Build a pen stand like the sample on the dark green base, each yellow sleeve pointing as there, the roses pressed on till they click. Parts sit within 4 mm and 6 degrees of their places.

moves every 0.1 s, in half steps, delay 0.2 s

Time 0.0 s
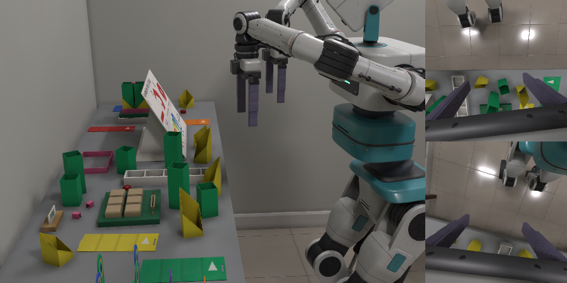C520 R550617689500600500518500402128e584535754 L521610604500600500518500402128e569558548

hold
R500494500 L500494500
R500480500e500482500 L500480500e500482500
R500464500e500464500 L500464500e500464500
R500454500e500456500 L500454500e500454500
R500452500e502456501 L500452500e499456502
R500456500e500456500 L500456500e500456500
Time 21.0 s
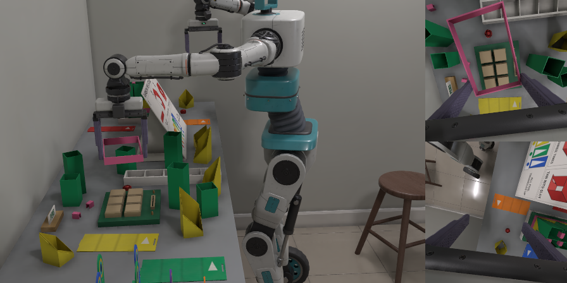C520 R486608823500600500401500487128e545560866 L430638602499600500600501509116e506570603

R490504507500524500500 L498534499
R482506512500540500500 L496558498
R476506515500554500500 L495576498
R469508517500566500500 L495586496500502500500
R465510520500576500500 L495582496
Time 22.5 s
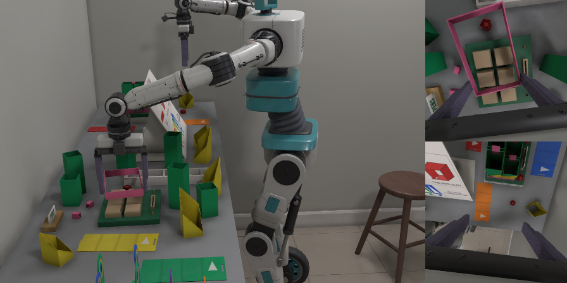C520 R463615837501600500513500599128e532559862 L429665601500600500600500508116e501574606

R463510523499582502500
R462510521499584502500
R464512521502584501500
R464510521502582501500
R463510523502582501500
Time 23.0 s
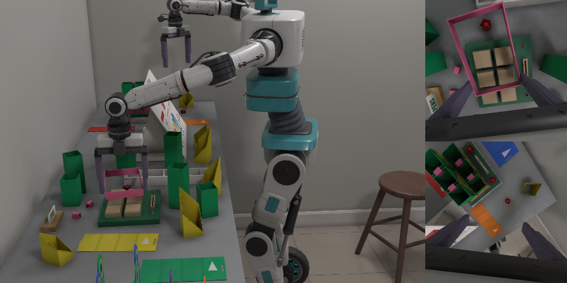C520 R453618843500600500580500560128e526559858 L429665601500600500600501508116e501574606

R462510522500582500500
R462510521500582500500
R464510521502582501500
R464510521502582501500
R464510521502580501500
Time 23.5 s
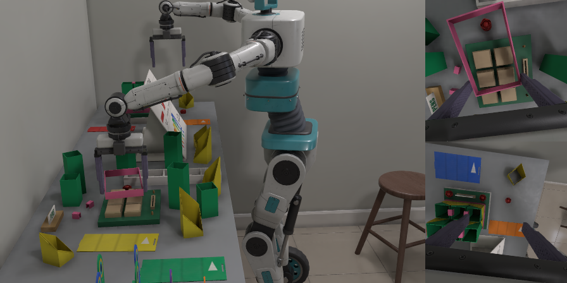C520 R443621849501600500599499486128e517560852 L429665601500600500600500508116e501574606

R468510519502572501500e470498474
R473508517502560501500
R481504513499544502500
R488504508500530500500
R492502503502516501500
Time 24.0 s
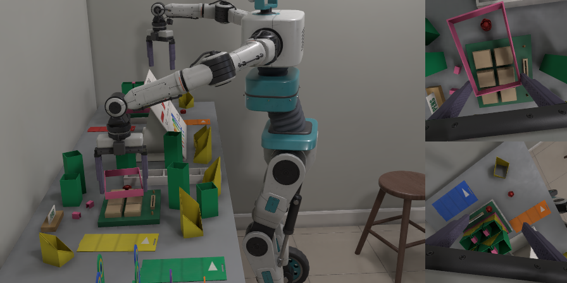C520 R435623854500600500572500431128e509560846 L429665601500600500600500508116e501574606

hold
hold
hold
hold
R508508512501498498500 L500494485500504500500
R515518524502498496460 L502490466500508500500
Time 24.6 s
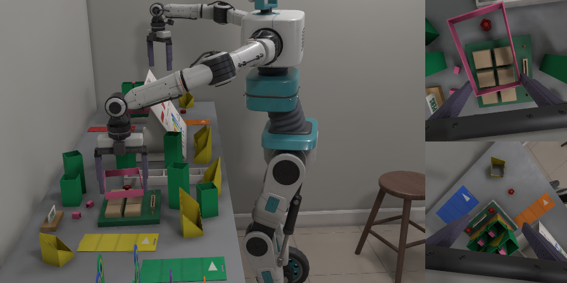C520 R434623855500600500567500426128e508560845 L429665601500600500600500508116e501574606

R526532540505498493460 L505492445501512498500
R536544553508496492460 L507500431501514498500
R545556566509494491460 L504506441500512500500
R552564580512494488460 L503508460499510502500
R555566583512494488460 L500506480
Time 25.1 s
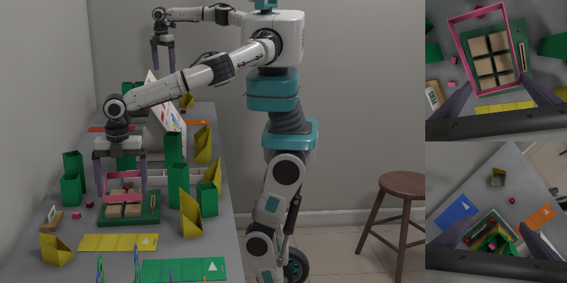C520 R441631865505600505569500428092e512564849 L430664588500600501600500499116e499575607

R555566583512494488460 L499502493
R548558574511496490476
R540548559510496491500
R529534543507496494500
R519522530505498498500
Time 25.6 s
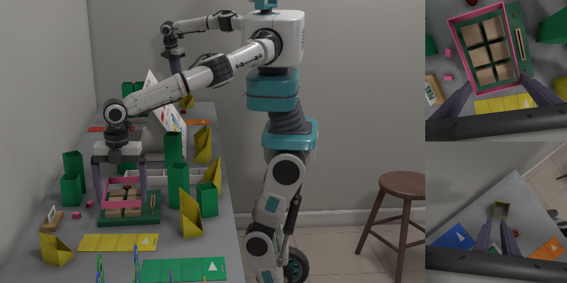C520 R455648886515598515573499432020e515572852 L430665585500600500600500495116e499576607

R511510516
R503504503501500498500
hold
hold
R497516501 L501508498
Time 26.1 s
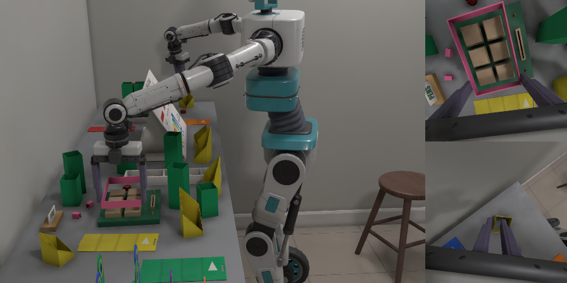C520 R458653891518597519574500432020e515574852 L430665585500600500600500495116e499576607

R497532501502500501500 L499518497
R498542499 L499522497
R498546499 L498520499
R498544499 L500520500
R500536500500498500480 L500518500
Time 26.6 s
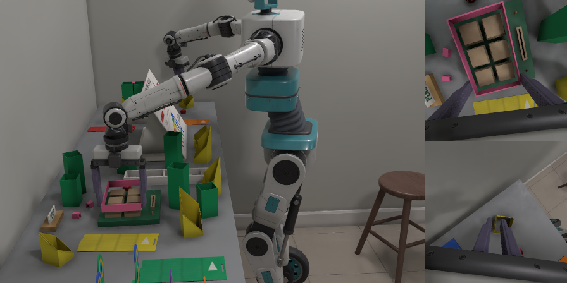C520 R458660891518597519574500432020e514578851 L430668584500600500600500495116e497577608

R500520500 L500516500
L500512500
L500508500
L500506500
L500504500
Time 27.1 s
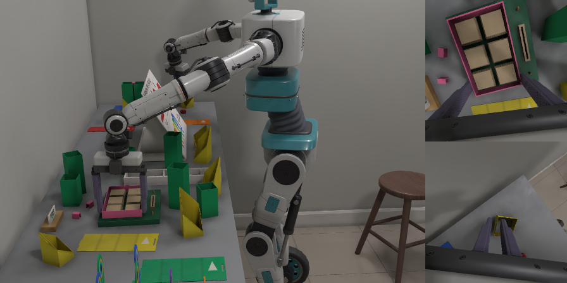C520 R458666891517597520574500433014e513581849 L430673584500600500600500495116e496579609

hold
R500500500
hold
hold
hold
L500502500500500500510
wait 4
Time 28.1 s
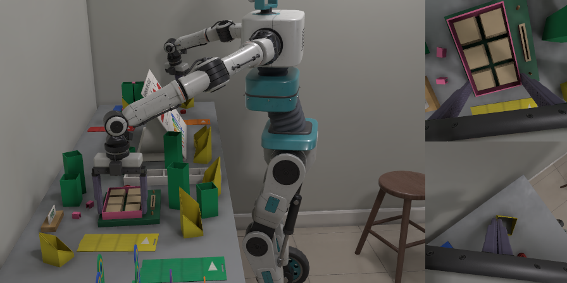C520 R458666891517597520574500433000e513581849 L430673584500600500600500495126e496579609

hold
R500494500 L500490500
R500484500 L500474500
R502468501 L499462502
R502452501 L497456507
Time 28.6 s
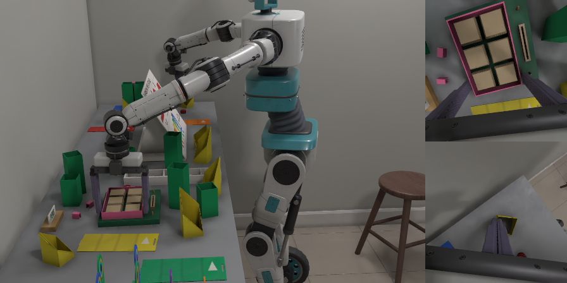C520 R458665891517597520574500433000e513580850 L430671584500600500600500495126e497578608

R499444497500496500500 L492458523
R493442486500488500500 L483466547
R486438468500472500500 L478468574
R478428446500450500500e527450518 L474464598e489480506
R470420430500434500500e524448515 L477462612
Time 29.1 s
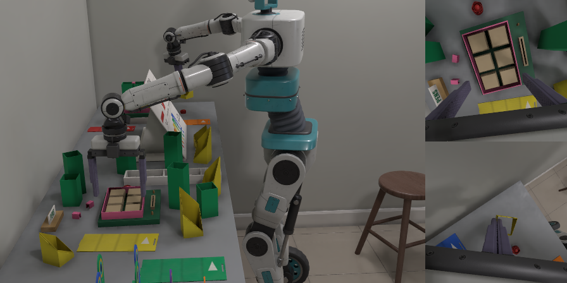C520 R456650888515597521581501442000e518571854 L427660594500600500600500495126e499574607

R464416418498424499500e518454508 L485464618501500498500
R461416411498418499500e512460503 L497466621
R458418407498416499500e508460497 L506464625
R460422403500416500500 L518466624
R460424403500416500500 L529468618
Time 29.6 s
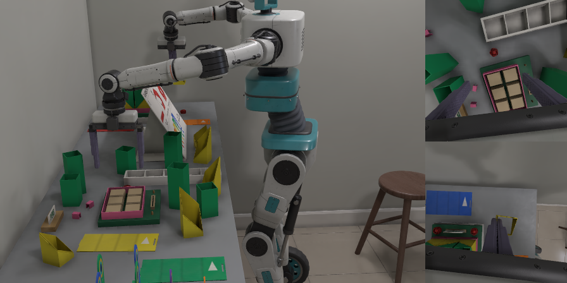C520 R448629868499597526600501502000e523561857 L423651623500600500600500495126e496570608

R460428403498416499500 L543470615
R460432402498416499500 L553472613e493486506
R460436402500416500500 L564474607e493486506
R460438402500416500500 L574478600e492486508
R463444401500414500500 L576482590e493492506
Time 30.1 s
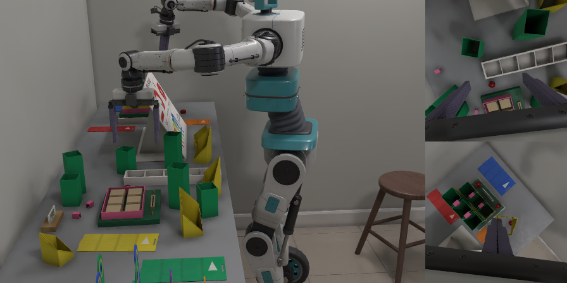C520 R437609841481597518568500573000e521552853 L434643655500600499600500495126e494568610

R463448401500414500500 L572488575e490496509
R463454401500416500500 L559498555e493496506
R466464400500416500500 L541506536
R467476407500420500500 L523508521
R472488420500430500500 L511504509
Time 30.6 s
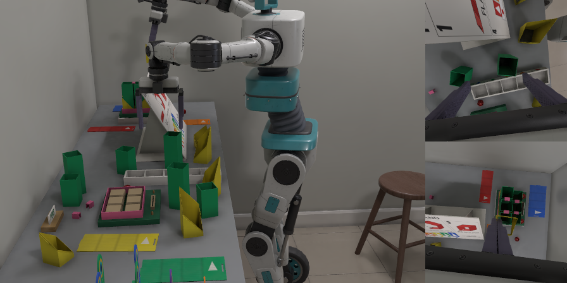C520 R427595814474597499495500600000e512547844 L452640675500600500600500495126e492565612

R480498436498444499500
R485504454499460502500 L500500500
R490506474499478502500
R496504489499492502500
hold
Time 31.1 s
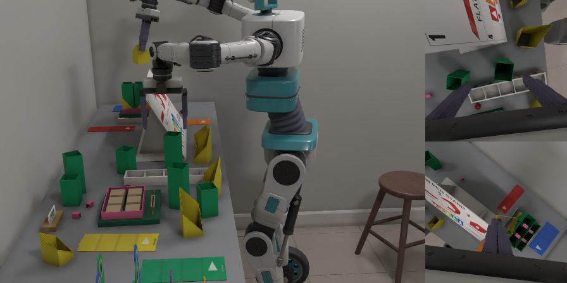C520 R420593796479597486444500583000e502549832 L454640677500600500600500495126e492565612

R502498501500500500500
hold
R500500500
B497500503
B489500514
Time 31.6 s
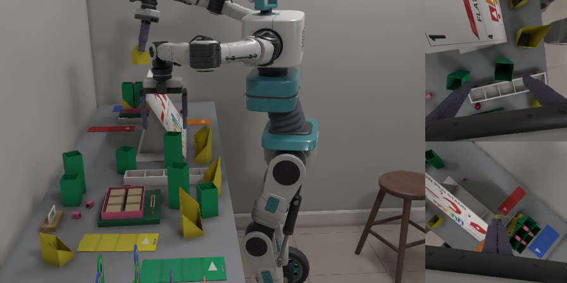C520 R421593795478597485443500582000e502549832 L454640677500600500600500495126e492565612

B477499529
R502496495 B465499544
L504498495 B456498556
B450497564
L503500499 B446496569
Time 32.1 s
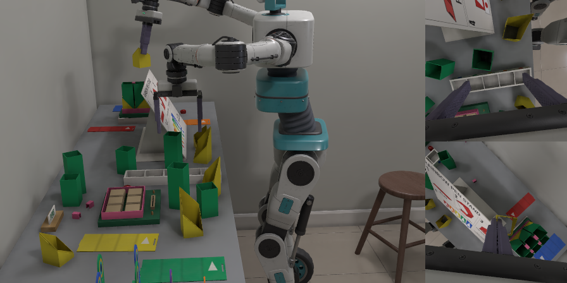C520 R427593774481597482433500575000e503549821 L476640661501600500600499508126e521565602

B445496570
B447497568
R500500500 B453497562
B460498552
L497500503 B470499539
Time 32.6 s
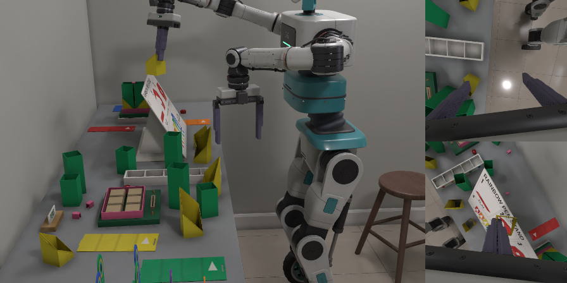C520 R450593736486597478417500555000e511549800 L525640639500600501594500533126e584566593

R497502503 B481499525
B493500512
R494502504 L495502502 B504500509
B515500518
R499502497 B524501533
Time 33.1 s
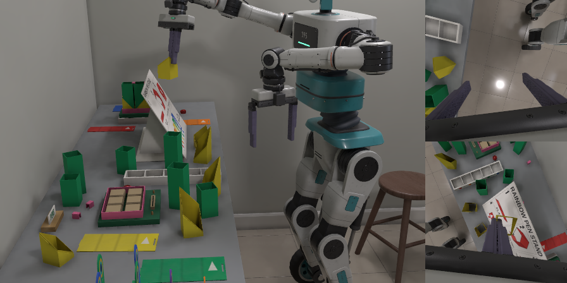C520 R458593724487596477412500547000e513549794 L542640634500600500591500542126e605565593

L500502496 B532502547
B538502558
R499502497 B544502566
R499500497 L500500500 B547503571
B549504574
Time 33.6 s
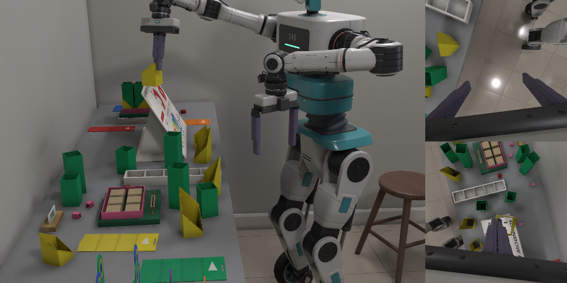C520 R445593689492596475405500530000e486549768 L544640616500600500582500558126e613565588

R502500496 B549504573
B546503569
B541502562
B535502553
R501498503 B528501542
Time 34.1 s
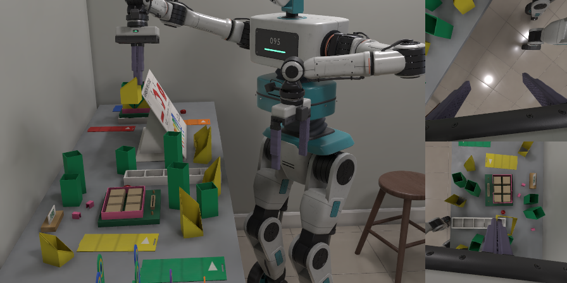C520 R438593635499597474400500504000e457549722 L553640591500600501564500577126e628566583

B519501529
R498498504 L499498502 B509500514
R499498506 L498498504
R499498506
hold
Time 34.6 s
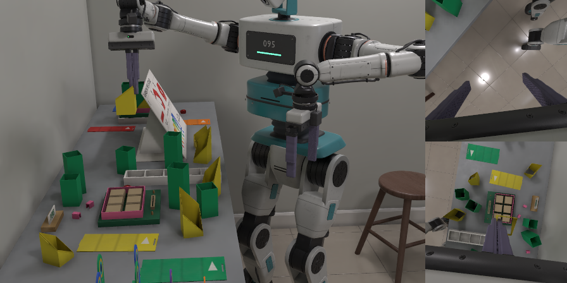C520 R439593616501597474400500494000e450549705 L558640583500600501556500583126e633565582

hold
hold
hold
R500502500 L497500501
R501518498 L486502502500504500500
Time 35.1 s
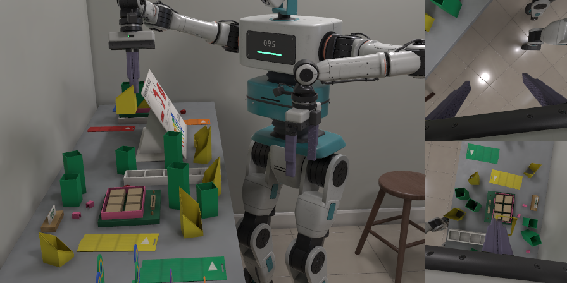C520 R439593617501597474400500495000e450549706 L558640584500600500556500583126e632565582

R501538498 L469506506500510500460
R502564496 L448510510500516500460
R502586495500498500500 L428512514500520500460
R503608493 L409516519500526500500
R504622491 L394518521499532502500
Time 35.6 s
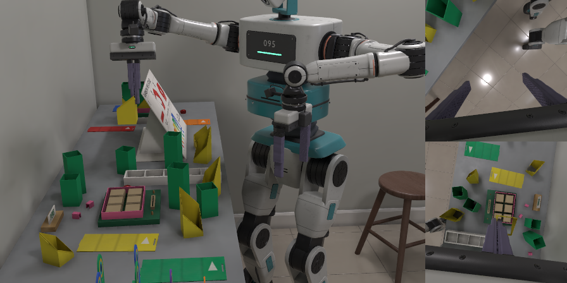C520 R440606616501597474400500494000e448555707 L547642586500600501565499576126e620565578

R504630491 L387520522499534502460e382500496
R506628492500498500500 L387520524499534502460e379500506
R505614493 L387520524499534502460
R503596493 L390518521499532502460
R502570495 L402516518499528502460
